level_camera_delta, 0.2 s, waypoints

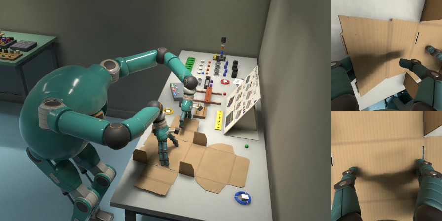R 55 925 1099, 34 93 -16, -37 -2 -93, 126, tips 0 -76 145, 12 74 147, -12 77 146. L 123 922 1308, -12 94 -33, -33 -35 -88, 49, tips 0 33 129, 12 -33 131, -12 -33 131. Base. Camera 943, 2 53 85, 100 -3 0

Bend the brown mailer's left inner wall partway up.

R498518497496500504493t500510504i500500500m500494502 L492472480498500501499t500499500i500501500m500501500 B500500500
